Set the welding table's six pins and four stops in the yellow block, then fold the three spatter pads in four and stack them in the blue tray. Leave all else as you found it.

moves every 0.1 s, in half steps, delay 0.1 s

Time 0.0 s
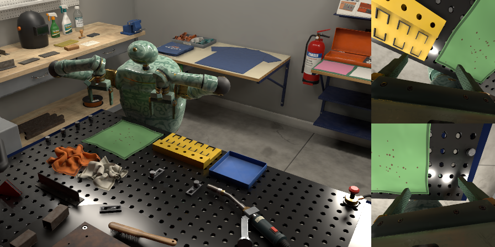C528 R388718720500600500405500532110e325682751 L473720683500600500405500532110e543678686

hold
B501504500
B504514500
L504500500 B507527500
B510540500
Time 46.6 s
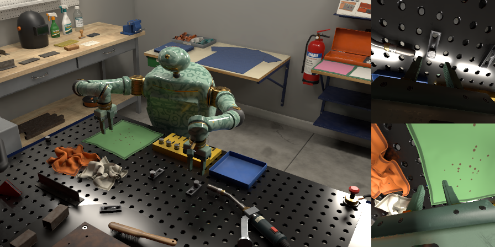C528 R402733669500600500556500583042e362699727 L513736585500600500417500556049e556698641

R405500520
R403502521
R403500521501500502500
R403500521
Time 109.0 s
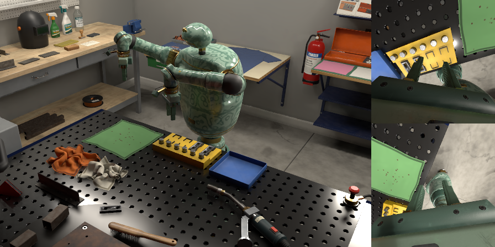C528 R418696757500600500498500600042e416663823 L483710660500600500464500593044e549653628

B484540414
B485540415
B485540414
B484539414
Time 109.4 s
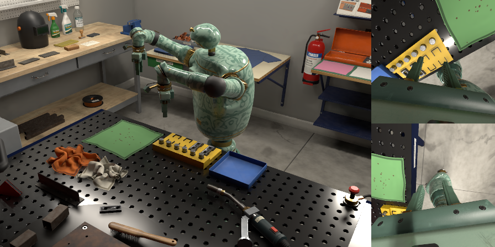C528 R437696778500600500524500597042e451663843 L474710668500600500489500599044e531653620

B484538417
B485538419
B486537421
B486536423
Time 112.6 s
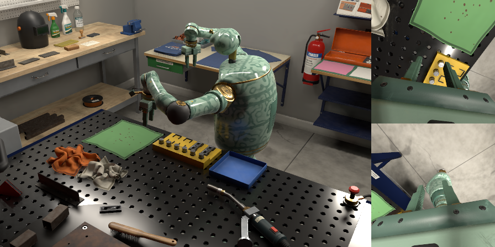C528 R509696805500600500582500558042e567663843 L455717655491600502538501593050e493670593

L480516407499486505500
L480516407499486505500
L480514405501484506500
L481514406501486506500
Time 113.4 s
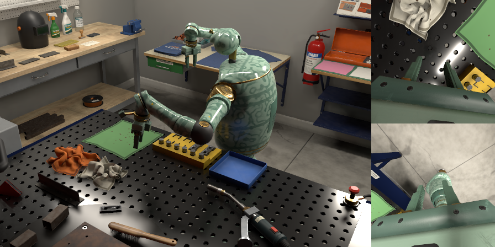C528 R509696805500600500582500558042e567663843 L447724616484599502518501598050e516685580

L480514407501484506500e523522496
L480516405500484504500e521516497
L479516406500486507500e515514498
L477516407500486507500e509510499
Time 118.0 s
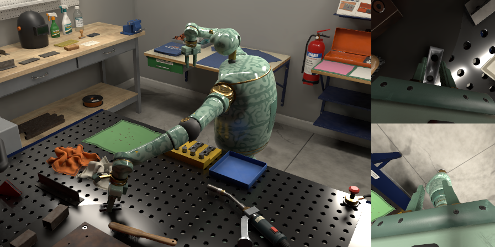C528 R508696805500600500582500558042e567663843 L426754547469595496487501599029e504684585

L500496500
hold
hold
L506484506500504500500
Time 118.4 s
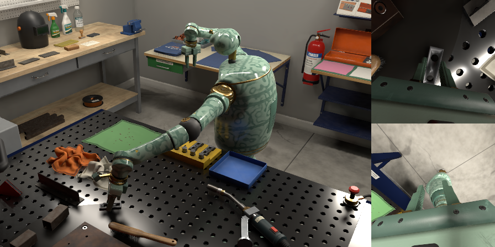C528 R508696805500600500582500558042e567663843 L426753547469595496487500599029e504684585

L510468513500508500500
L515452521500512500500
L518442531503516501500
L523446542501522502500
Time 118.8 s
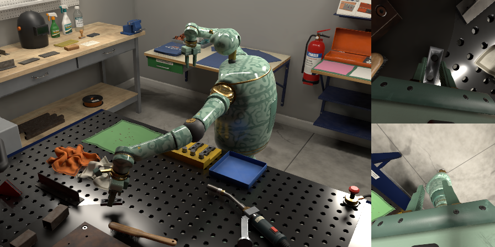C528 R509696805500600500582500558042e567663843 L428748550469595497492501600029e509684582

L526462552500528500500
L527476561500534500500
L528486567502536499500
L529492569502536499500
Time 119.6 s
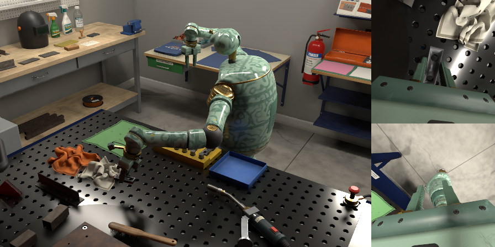C528 R508696805500600500582500558042e567663843 L438737575471595511537501593029e526688577

L529492569502536499500
L529494569501536497500
L530494570501536497500
L530492570500536500500e510508501
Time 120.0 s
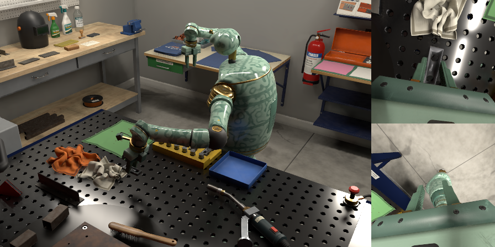C528 R509696805500600500582500558042e567663843 L444736589475595518559501581029e530689577

L531492568500536500500e509508499
L530492566502534499500e503506501
L531494568502534499500
L531496572502536499500
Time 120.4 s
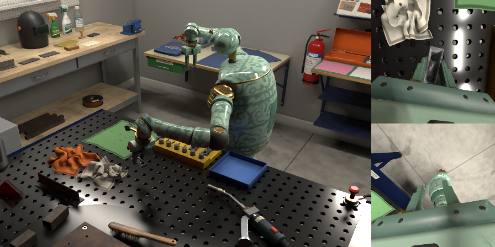C528 R509696805500600500582500558042e567663843 L450734603480595523578501563029e532690577

L534496573502536499500
L535498575502536499500
L536500576500536500500
L537500578499534498500e483502503
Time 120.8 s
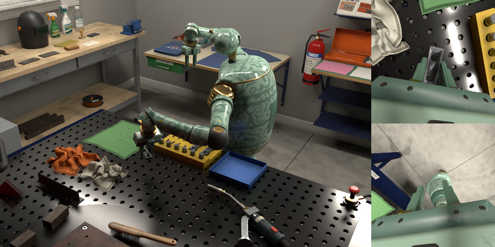C528 R509696805500600500582500558042e567663843 L457734618487595528591501541029e531689577

L538500575501534497500
L536500576502536499500
L537502573502534499500
L537500573500534500500
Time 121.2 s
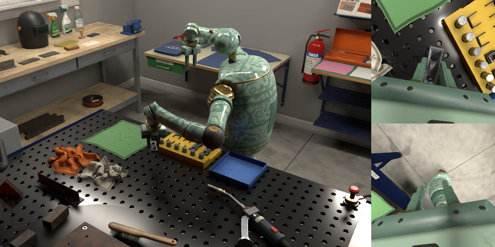C528 R509696805500600500582500558042e567663843 L465734635495595530599500516029e527688577

L538500575500534500500
L535500575500536500500
L535500575502534499500
L537500573502534499500
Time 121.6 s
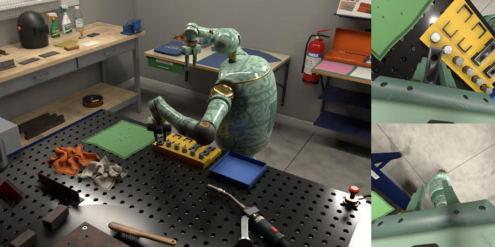C528 R509696805500600500582500558042e567663843 L472735651503595530600500491029e518685579

L537500573500534500500
L537498573500534500500
L536500572502534499500
L535502570502534499500e428474543
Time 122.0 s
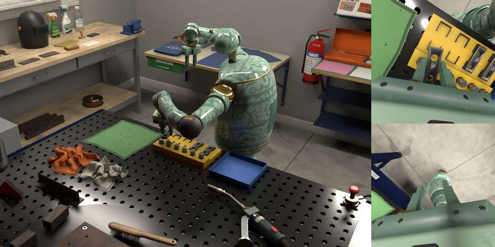C528 R509696805500600500582500558042e567663843 L480735667510595528594500466029e503681585

L531508563502532499500e432474550
L520528546500522500500
L514548527500512500500
L507548512
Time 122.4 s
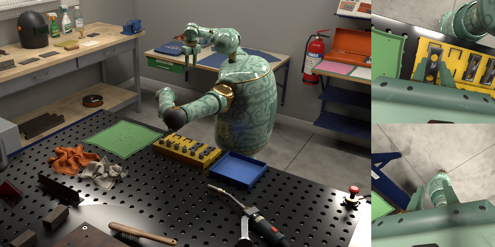C528 R509696805500600500582500558042e567663843 L486738680517595525584499446029e489676595

L502538503
L499520498
hold
L499498498501500502500
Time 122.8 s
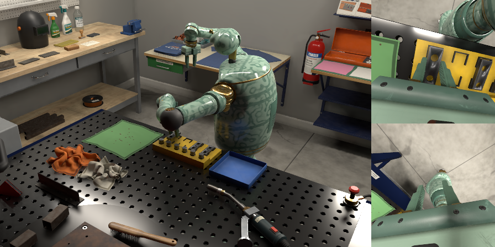C528 R508696805500600500582500558042e567663843 L487747681518595525583499444029e486679597

L500498500
hold
hold
L501500497499500498500
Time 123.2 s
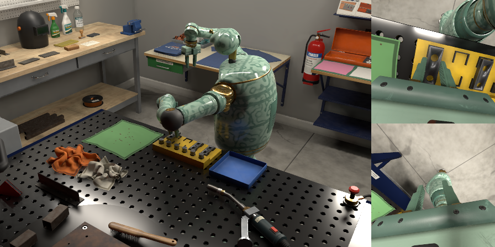C528 R509696805500600500582500558042e567663843 L487747681517595526583500444029e487679597

L500502496
L498504497
L499504498
L502504499
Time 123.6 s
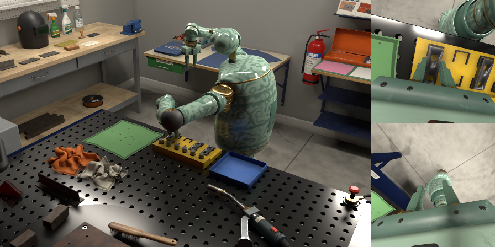C528 R509696805500600500582500558042e567663843 L487748681518595525583499444029e487680597

L503504501
L503504501
L500504500
L500502500
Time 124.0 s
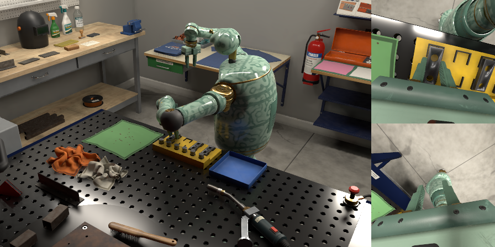C528 R509696805500600500582500558042e567663843 L487749681518595525583499444029e487680597

L500502500
L502504499
L502504499
L502504499
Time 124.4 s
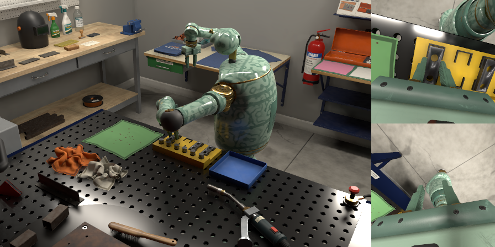C528 R509696805500600500582500558042e567663843 L487750681517595525583500444029e486681597

L500498500
hold
hold
hold
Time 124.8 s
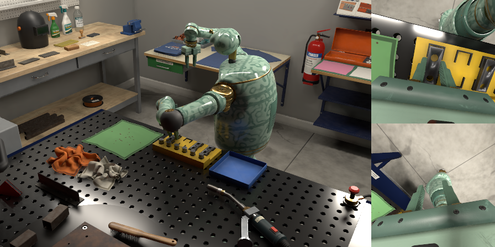C528 R509696805500600500582500558042e567663843 L487750681518595525583499444029e486681597

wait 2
L502498499
L503498501
L505498501
hold
L502500499
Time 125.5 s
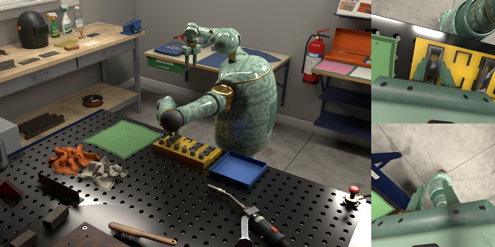C528 R509696805500600500582500558042e567663843 L487750681518595525583499444029e486681597

L500502500
L500504500
L502504499
L502502499
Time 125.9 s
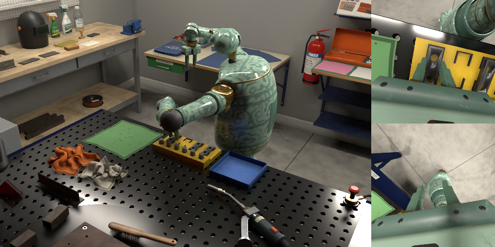C528 R508696805500600500582500558042e567663843 L487751681518595525583499444029e486681597

L502502499
hold
L500502500
L500502500500500500500
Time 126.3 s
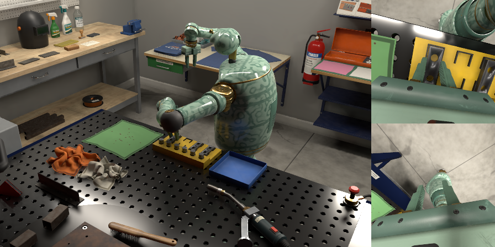C528 R509696805500600500582500558042e567663843 L487751681518595526583500444029e486681597

hold
hold
L500498500500500500500
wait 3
L502500499500500500515
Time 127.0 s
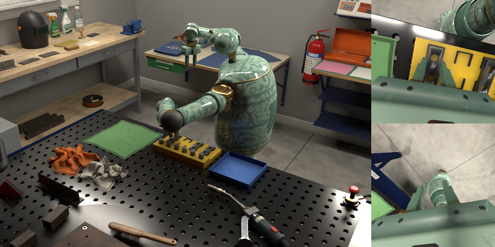C528 R509696805500600500582500558042e567663843 L487751681518595526583499444029e487681597

hold
hold
hold
L500498500
L500486500498500501500
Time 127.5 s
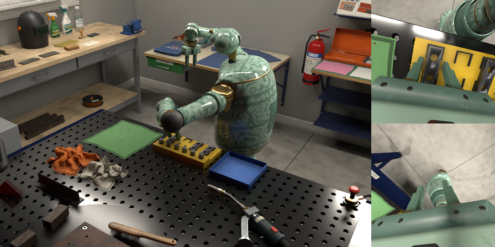C528 R509696805500600500582500558042e567663843 L487751681518595526583499444044e487681597

L498470501
L498450501
L497434499500498500506
L489436490501492502500
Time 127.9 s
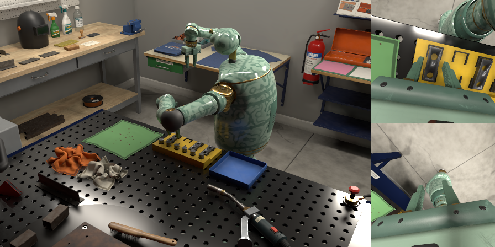C528 R509696805500600500582500558042e567663843 L487745681518595526583499444044e487679597

L480448482501484502500
L472468472500476500500
L466484467502470499500
L463492461502468499500
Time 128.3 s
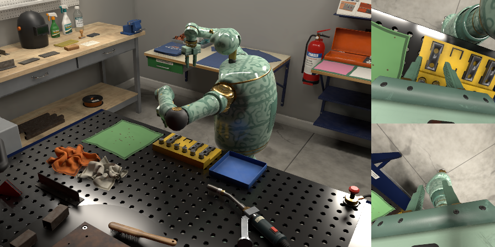C528 R509696805500600500582500558042e567663843 L483734677514595528589501454050e493677592

L463494461502468499500
L463494461502468499500
L463494461500468500500
L462494460500466500500
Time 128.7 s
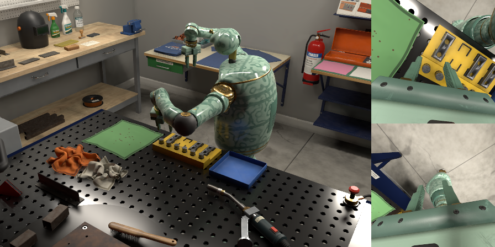C528 R509696805500600500582500558042e567663843 L475733669508594532597500476050e501679586

L462494460502466499500
L465494458502468499500
L470496457501468502500
L473496455501468502500
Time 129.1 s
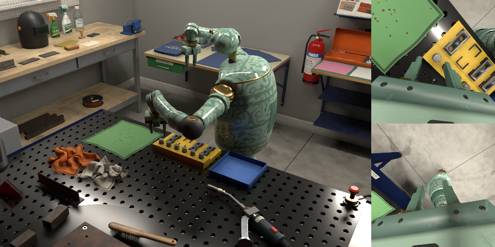C528 R509696805500600500582500558042e567663843 L467731661500594534600499501050e508681583

L479496452501468502500
L484496449500468500500
L487498447500468500500e542518489
L489498446501468502500e543520491
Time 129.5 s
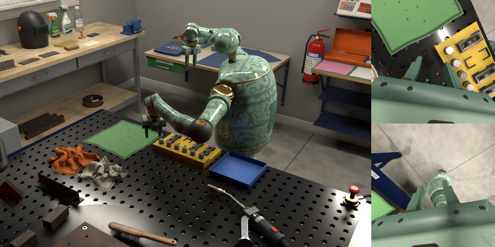C528 R509696805500600500582500558042e567663843 L462731650491594534597500525050e516684580

L489498446501466502500e543520491
L489498446500468500500
L489498446500468500500
L489496446501468502500
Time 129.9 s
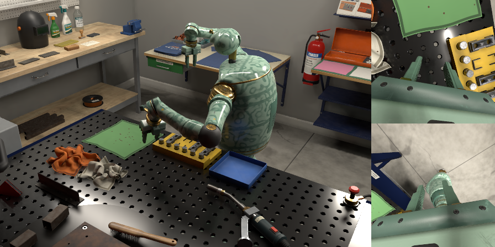C528 R509696805500600500582500558042e567663843 L459730639483593531588500547050e525688577

L491498445501468502500
L491498445500466500500
L491498445500468500500e523510500
L491498450501470502500e522512501
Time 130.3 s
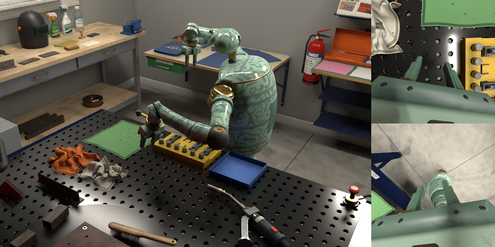C528 R509696805500600500582500558042e567663843 L457730627475593527574500568050e532689576

L491498454501472502500e519508500
L493498465500478500500e513504499
L496498474500484500500
L498498485
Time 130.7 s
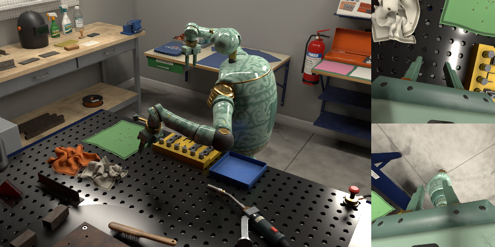C528 R509696805500600500582500558042e567663843 L455730617470593522559500581050e537691576

hold
hold
hold
R502496499 L500496500e502484496
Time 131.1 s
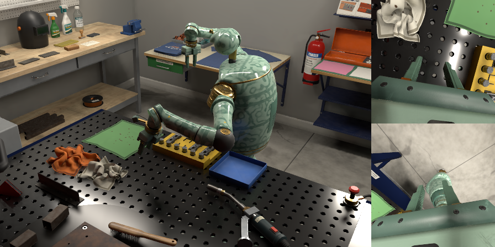C528 R509696805500600500582500558042e567663843 L455730615469593521556500583050e537691576

R502484499e503486498 L501486502e506444494
R504470500e507470496 L503470501501500502500e508408493
R504456500501500502500e508454493 L503456501e506394494
R502446499e509444492 L502446499e502394496
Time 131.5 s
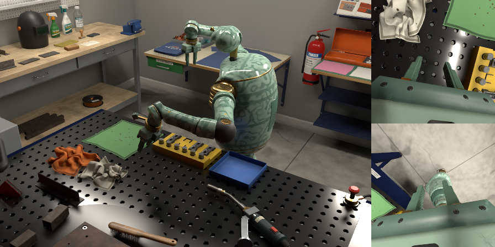C528 R509692805500600500582500558042e567660842 L455725615468593521556500583050e538681575

R500440500e507440491 L502440499e500400500
R500448500e507446491 L501448502e500416500
R500454500e505452492 L501456502e498430501
R500462500e504460495 L500462500e497440499
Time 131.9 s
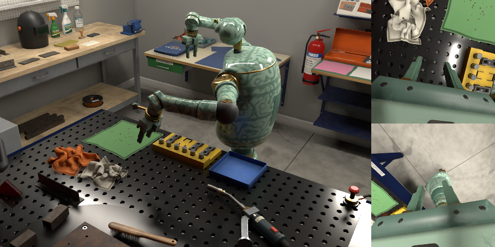C528 R509680805499600501582500558042e569648840 L455713615468593521556501583050e539659575

R500460500e506456494 L500460500e497438499
R500456500e506450494 L500456500e497432502
R500458500e505450492 L500456500e495428503
R500466500499500498500e504456495 L500466500e495432503
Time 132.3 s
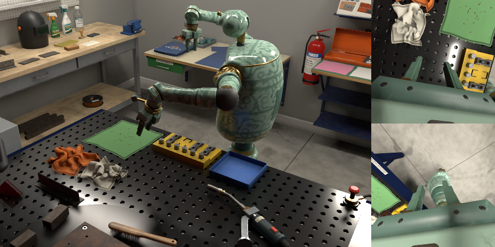C528 R509671805499600501582500558042e570638839 L455704615468593521556501583050e538646575

R498480501e503468498 L500480500502500499500e493442504
Le496462505
hold
hold
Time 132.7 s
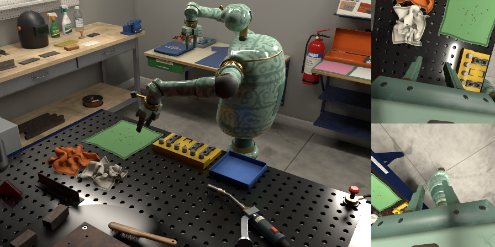C528 R509668805500600500582500558042e570631838 L455701615469593521556500583050e536634576

hold
hold
B499501500
B495503500
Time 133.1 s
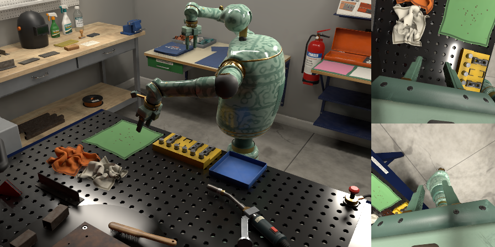C528 R509668805500600500582500558042e570631838 L455701615469593521556500583050e537633576

B490507500
B484512500
B477517500
B472520500
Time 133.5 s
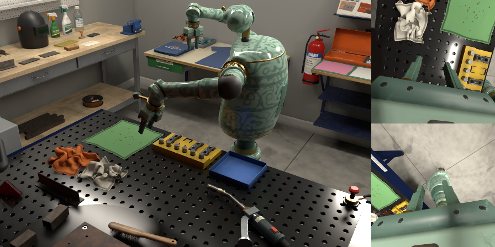C528 R512668800500600500582500558042e573631834 L458701610469593521556500583050e540634572

B468523500
B465526500
B462528500
B460529500
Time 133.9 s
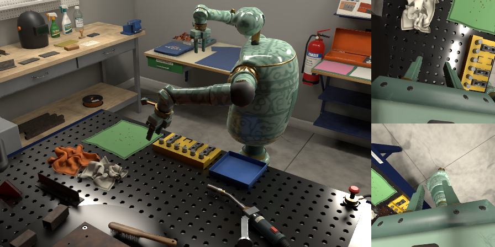C528 R522668786500600500582500558042e583631821 L468701596469593521556500583050e549633558

B460529500
B461528500
B464526500
B466525500
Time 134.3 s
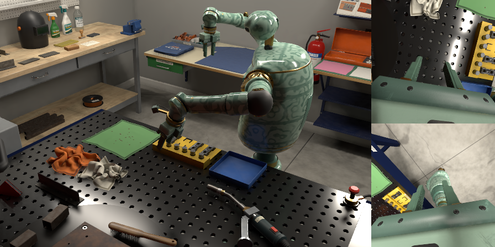C528 R534667768500600500582500558042e594631804 L480701578469593521556500583050e561633541

B469523500
B474519500
B479515500
B485511500
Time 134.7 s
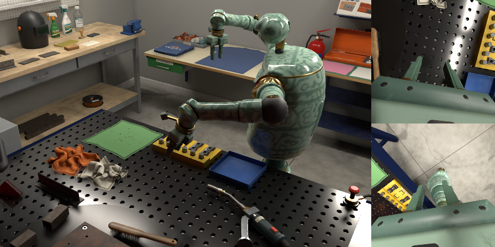C528 R543667755500600500582500558042e604631790 L489701565469592522556500583050e570633528

B492506500
hold
hold
hold
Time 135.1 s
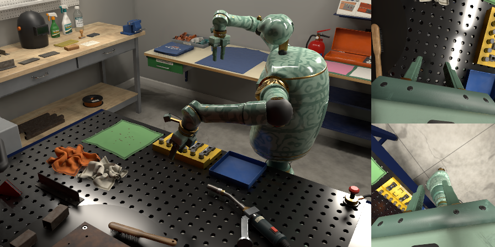C528 R545667752500600500582500558042e607631786 L491701563469593521556500583050e573633524

hold
hold
hold
hold
